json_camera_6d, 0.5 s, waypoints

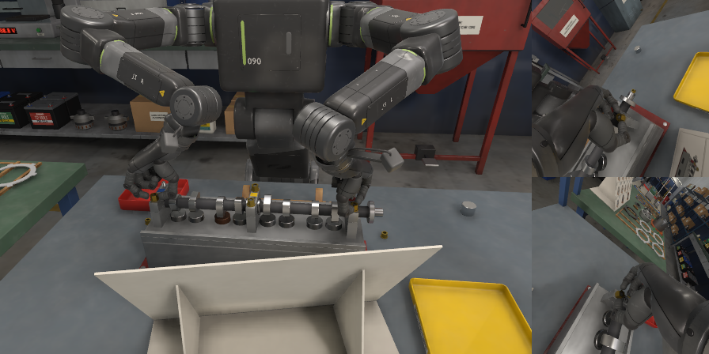R -223 46 772, 2 86 50, -99 -4 12, 9, tips 17 29 107, 18 64 108, 7 44 74, -10 40 66, -22 39 59. L 164 62 726, 2 86 50, -60 41 -69, 9, tips 18 -30 106, 18 -64 108, 6 -44 74, -10 -41 66, -22 -39 60. Base. Camera 582, -2 -86 -50
{"right": {"position": [-0.223, 0.046, 0.772], "rotation": [-0.121, 0.500, -0.857, -0.992, -0.039, 0.117], "gripper": 0.009, "thumb": [0.017, 0.029, 0.107], "index": [0.018, 0.064, 0.108], "middle": [0.007, 0.044, 0.074], "ring": [-0.010, 0.040, 0.066], "little": [-0.022, 0.039, 0.059]}, "left": {"position": [0.164, 0.062, 0.726], "rotation": [0.800, 0.285, -0.527, -0.599, 0.414, -0.685], "gripper": 0.009, "thumb": [0.018, -0.030, 0.106], "index": [0.018, -0.064, 0.108], "middle": [0.006, -0.044, 0.074], "ring": [-0.010, -0.041, 0.066], "little": [-0.022, -0.039, 0.060]}, "base": [0.000, 0.000, 0.000]}

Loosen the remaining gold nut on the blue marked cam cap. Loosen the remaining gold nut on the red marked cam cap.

{"right": {"position": [-0.224, 0.046, 0.772], "rotation": [-0.121, 0.501, -0.857, -0.992, -0.039, 0.117], "gripper": 0.002, "thumb": [0.017, 0.034, 0.107], "index": [0.018, 0.059, 0.108], "middle": [0.007, 0.044, 0.074], "ring": [-0.010, 0.040, 0.066], "little": [-0.022, 0.039, 0.060]}, "left": {"position": [0.164, 0.062, 0.726], "rotation": [0.800, 0.280, -0.531, -0.600, 0.414, -0.685], "gripper": 0.003, "thumb": [0.018, -0.034, 0.106], "index": [0.019, -0.059, 0.108], "middle": [0.006, -0.044, 0.074], "ring": [-0.010, -0.041, 0.066], "little": [-0.021, -0.039, 0.060]}, "base": [0.000, 0.000, 0.000]}
